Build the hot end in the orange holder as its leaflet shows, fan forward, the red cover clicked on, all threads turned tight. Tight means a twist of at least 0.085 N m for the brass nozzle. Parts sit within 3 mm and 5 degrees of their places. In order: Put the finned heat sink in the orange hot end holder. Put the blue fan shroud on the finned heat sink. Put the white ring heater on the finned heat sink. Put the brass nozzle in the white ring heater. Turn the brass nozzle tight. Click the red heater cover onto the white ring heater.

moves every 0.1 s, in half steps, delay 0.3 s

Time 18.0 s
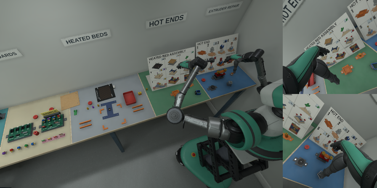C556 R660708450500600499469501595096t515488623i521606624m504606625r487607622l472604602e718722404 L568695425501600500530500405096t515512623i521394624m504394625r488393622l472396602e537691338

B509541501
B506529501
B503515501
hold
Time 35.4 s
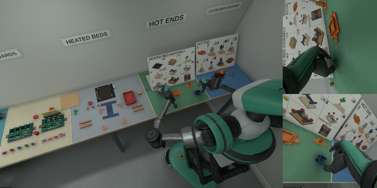C556 R617744426500600500496500600036t515512625i515581626m507544575r490540566l478539560e695732392 L538759429445571544438501421012t515473624i516436625m506456569r490459561l479460556e514713314

L500486500
L500472500m500500497l500499498
L502456499
L502442499500498500500m500499498r499499499l500499499
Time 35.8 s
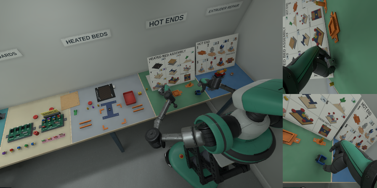C556 R617744426500600500496500600036t515512625i515581626m507544575r490540566l478539560e695732392 L538759430445571544438501421012t516473624i516435625m506456566r490459558l479460553e514713314

L502432499499498498500
L502434499499498494500
L506446499502498486500
L511464499503494479500
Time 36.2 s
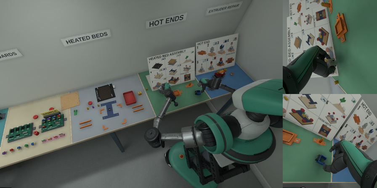C556 R617744426500600500496500600036t515512625i515581626m507544575r490540566l478539560e695732392 L538750429445571544439501421012t516473624i515435625m506456563r490458557l478459552e512709314

L515480499503492471500
L517490498503492467500
L519496497503490462500
L520498499503488462500
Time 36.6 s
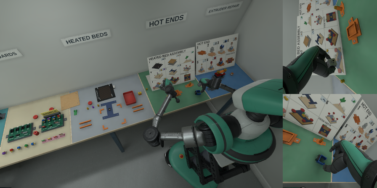C556 R617744426500600500496500600036t515512625i515581626m507544575r490540566l478539560e695732392 L540740429452576543441508419013t516473624i515435625m506455563r490458556l478458551e511707314

L520500499502488461500
L520500499502490461500
L519500497501490462500
L520498499499488462500e499500494
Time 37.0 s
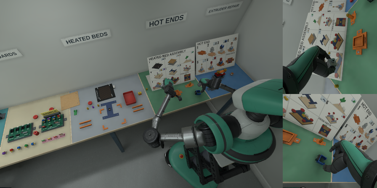C556 R617744426500600500496500600036t515512625i515581626m507544575r490540566l478539560e695732392 L545740429470586542452524416013t516473624i515435625m506455563r490458556l478458551e511707312

L520500499499488462500
L518500500497488463500
L519500497496488462500
L519500497494486462500
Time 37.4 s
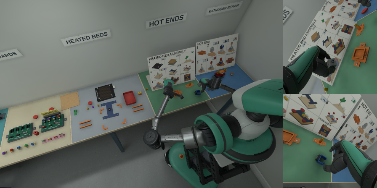C556 R617744426500600500496500600036t515512625i515581626m507544575r490540566l478539560e695732392 L549740429491591540467535412013t516473624i515435625m506455563r490458556l478458551e511708310

L519500497494486462500
L520502499493488463500
L520502499493488463500
L520502499493488463500
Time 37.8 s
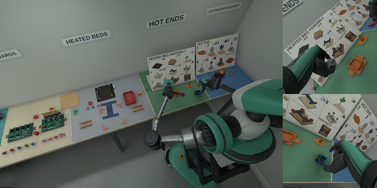C556 R617744426500600500496500600036t515512625i515581626m507544575r490540566l478539560e695732392 L554740428512592537485539409013t516473624i515435625m506455563r490458556l478458551e512710309

L520502499490488462500
L519502497490488462500
L519502497488490463500
L520502499488490463500
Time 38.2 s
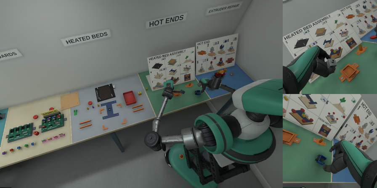C556 R617744426500600500496500600036t515512625i515581626m507544575r490540566l478539560e695732392 L559740428533588534503535407013t516473624i515435625m506455563r490458556l478458551e514713309

L520502499486490464500
L520504499486490464500
L520502499486490464500
L520504499485492467500
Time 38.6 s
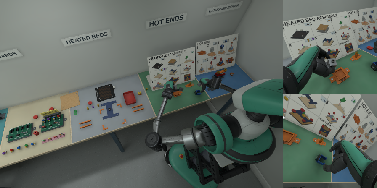C556 R617744426500600500496500600036t515512625i515581626m507544575r490540566l478539560e695732392 L563740427551580531517526405013t516473624i515435625m506455563r490458556l478458551e515715309

L517510498485494470500
L515516499488496477500
L511522499492496484500
L506526499495498491500
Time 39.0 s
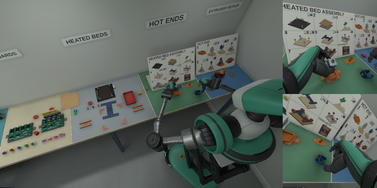C556 R617744426500600500496500600036t515512625i515581626m507544575r490540566l478539560e695732392 L567741427568568527528511405013t516473624i515435625m506455563r490458556l478458551e516718309

L502530499
L502528499499500498500
L499522498
L499514498
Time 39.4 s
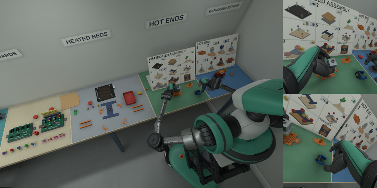C556 R617744426500600500496500600036t515512625i515581626m507544575r490540566l478539560e695732392 L570746427576561525531500405013t516473624i515435625m506455563r490458556l478458551e519721310

hold
hold
hold
hold
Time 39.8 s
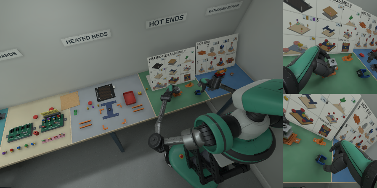C556 R617744426500600500496500600036t515512625i515581626m507544575r490540566l478539560e695732392 L570750427576560525531500405013t516473624i515435625m506455563r490458556l478458551e519722309

L498504501503500501500
L496510502504500500500
L498512501
L500512500502500499500
L500510500
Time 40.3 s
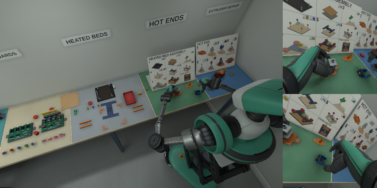C556 R617744426500600500496500600036t515512625i515581626m507544575r490540566l478539560e695732392 L570750427576560525531501405013t516473624i515435625m506455563r490458556l478458551e519722309

L500510500
L500508500
L500510500
L500508500
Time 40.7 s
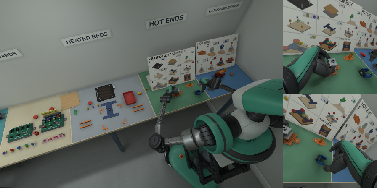C556 R617744426500600500496500600036t515512625i515581626m507544575r490540566l478539560e695732392 L570753427576559526531502405013t516473624i515435625m506455563r490458556l478458551e520723309

L502508499
L502508499t500483495r500499499l500500499
hold
hold
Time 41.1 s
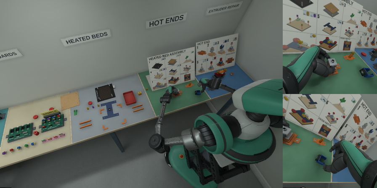C556 R617744426500600500496500600036t515512625i515581626m507544575r490540566l478539560e695732392 L569754427576559526531502405012t516473624i515435625m506455563r490458556l478458551e520723309

hold
R500506500t500502500i500498500 Lt501488497i502513496
R500514500t500506499i501496499m500500499 Lt500496499i500504499
R503528501t500504500i500498500 Lt500501500i500499500
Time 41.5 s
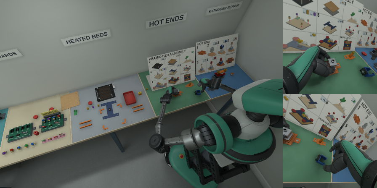C556 R617744426500600500496500600036t515512625i515581626m507544575r490540566l478539560e695732392 L570755427576559526531502405012t515472624i515435625m506455563r490457556l478458551e521724309

R503536501500502500500t500504500i500497500 Lt500501500i500499500
R503542501t500509499i500491499m500500498r500500498l501500498 Lt500502500i500498500
R501542502t500502500i500497500m499500500r501500500l501500500 Lt500502500i500498500
R501538502t500498500i500501500m500500501r500500501 Lt500503500i500497500
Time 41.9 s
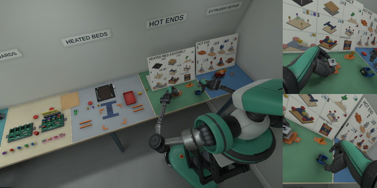C556 R617748426501600500496500600030t515516624i515579625m507544574r490540566l478539560e696732391 L570755427576559526531502405015t515474624i515434625m506455563r490457556l478458551e521724309

R501530502r500500501l500500501 Lm500500502r500501502l500501501
R500518500m500500501 L500492500i500498500m500501506l501503503
R500510500t500503500i500497500 L500482500r500501505l500501504
R500504500t500506500i500495500 L499466498i500499500m500500506r500501503l501501503
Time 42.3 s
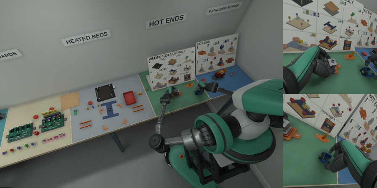C556 R617757427501600500497500600027t515518624i515576625m506544574r490540566l479539560e698735388 L570755427576559526531502405019t515477624i515430625m506455563r490457556l478458551e520724309

L497454499501500502500t500503500i500497500m500500506r500501506l501500506
R502500499498500501500t500505500i500495500 L494446496502502508500t500506500i500494500r500501505
Rt500504500i500496500 L487448491502506513500m500500502r500501505
R500498500t500504500i500495500 L478460487504510521500m500500501r500500502
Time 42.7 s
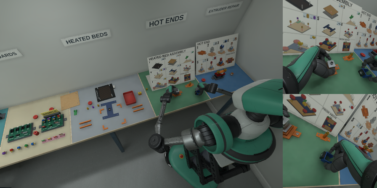C556 R617759427500600500497500600023t515521624i515573625m506544574r490540566l479539560e699735387 L570751427576560526531502405020t515477624i515429625m507456570r490459560l478460555e520723309

Rt500502499i500497499 L469470484505512527500r500500501
Rt500509498i501491498m500500498r500500498l500501498 L465478480505514531500r500500501
Rt501515496i502485496m500500497r500500497l501500497 L464480478504516534500
Rt501517496i502484496m500500497r500500497l501500497 L464484478504518534500m500500501
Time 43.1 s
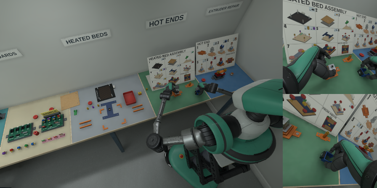C556 R617758427500600499497501600019t515524625i515571626m506544574r490540566l479539560e699735387 L565741425568569524525508404028t515483624i515423625m507456574r490460565l479461559e515716307

Ri502484496m500500497r500500497l501501497 L464484478503520532500
Rm500500497r500500497l501500497 L462484479501520533500
Ri502484496m500500497r500500497l500500498 L462484479499520534500
Rm500500497r500500497l500500498 L462484479498520532500
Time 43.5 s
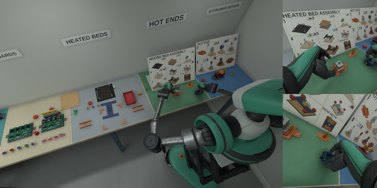C556 R617758427500600499497501600017t515525624i515569625m506544571r490540563l479539556e699735387 L557738420553583519510515402029t515483624i515423625m507457574r490460566l479460559e511708305

L462484479498522532500
Rt502517496m500500497r500501497l500501498 L464484478496522531500
L464484478496522531500
Rm500500497l500501498 L464486478496522531500
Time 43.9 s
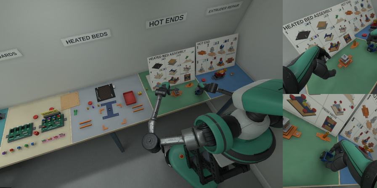C556 R617758427500600499497501600017t515525624i515569625m506544567r490540559l479540554e699735387 L548736415534593512492515402029t515483624i515423625m507457575r490460566l479460559e509701304

L462486479493522530500
Rm500501498r499501499l500501499 L468488481491520527500
L473490482494518523500
L480494488495512516500
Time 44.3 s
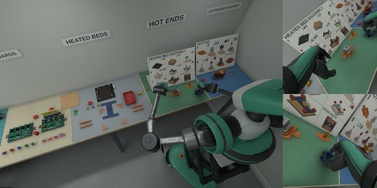C556 R617758427500600499497501600017t515525624i515569625m506544565r490541557l478541552e699735387 L541734411516599506476510403029t515483624i515423625m507457575r490460566l479460559e508698303

Rr500502499 L487494493496508511500
hold
L499498498
hold
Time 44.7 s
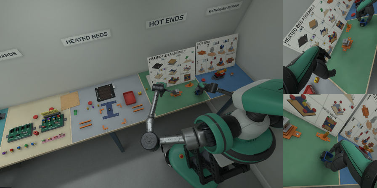C556 R617758427500600499497501600017t515525624i515569625m506545563r490542556l478542551e699735387 L535732408501600501464501407029t515483624i515423625m507457575r490460566l479460559e507696304

hold
R500492500 L500500500
R500482500
R500464500
R499452498501498502500
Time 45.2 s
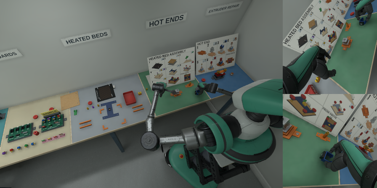C556 R617758427500600499497501600017t515525624i515569625m506545563r490543556l478542551e699735387 L535732407501600500464501407029t515483624i515423625m507457575r490460566l479460559e507696304

R495446498500494500500e489484523
R491448500500490500500
R482460500500480500500
R476474501500472500500
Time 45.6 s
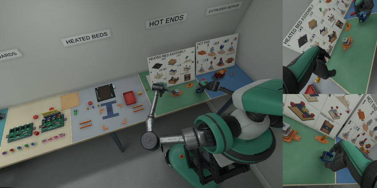C556 R617750427500600500495500600017t515525624i515569625m506545563r490543556l478542551e697733390 L535732407501600500464501407029t515483624i515423625m507457575r490460566l479460559e507696304

R471486501500466500500
R469492500500464500500
R466496499500462500500
R464496500500460500500
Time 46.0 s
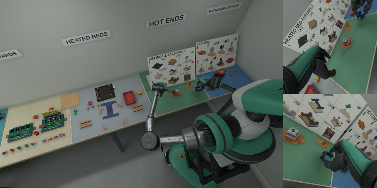C556 R612743427500600500477500597017t515525624i515569625m506545563r490543556l478542551e695730394 L535732407501600500464501407029t515483624i515423625m507457575r490460566l479460559e507696304

R464496500500460500500
R467496501501460502500
R467494501501462502500
R467496501501462502500
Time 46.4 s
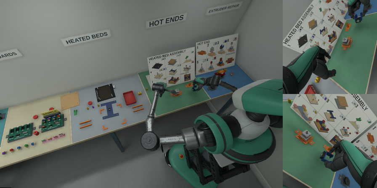C556 R606743427501600500454501589017t516525624i515569625m506545563r490543556l478542551e695729395 L535732407501600500464501407029t515483624i515423625m507457575r490460566l479460559e507696304

R466496499500460500500
R466496499500460500500
R464496500500462500500
R465496502501462502500
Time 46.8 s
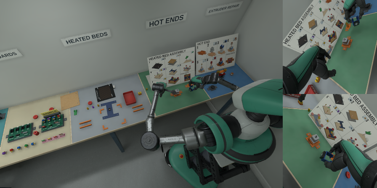C556 R599742427500600500432500573017t516525624i515569625m506545563r490543556l478542551e693727397 L535732407501600500464501407029t515483624i515423625m507457575r490460566l479460559e507696304

R467496501501462502500
R467494501500460500500
R466494499500460500500
R466496499500462500500
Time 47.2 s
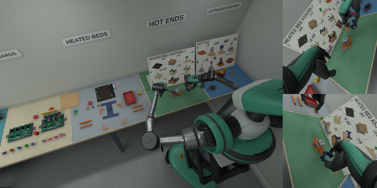C556 R591741427500600500412500548017t516525624i515569625m506545563r490543556l478542551e689724400 L535732407501600500464501407029t515483624i515423625m507457575r490460566l479460559e507696304

R466496499498462501500
R465496502500462500500
R465496502501460502500
R466496499501460502500
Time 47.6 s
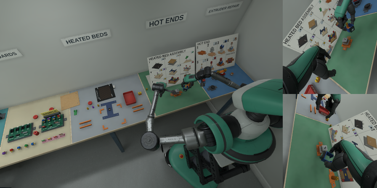C556 R584741427501600500402501522017t516525624i515569625m506545563r490543556l478542551e683721403 L535732407501600500464501407029t515483624i515423625m507457575r490460566l479460559e507696304

R467494501500462500500
R467496501500462500500
R469500500500464500500
R473506500500470500500
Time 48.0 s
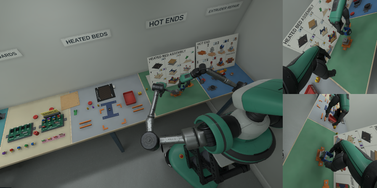C556 R577740427500600500400500494017t516525624i515569625m506545563r490543556l478542551e675717404 L535732407501600500464501407029t515483624i515423625m507457575r490460566l479460559e507696304

R479512499500478500500
R487516500501484502500
R496516500
R500512500
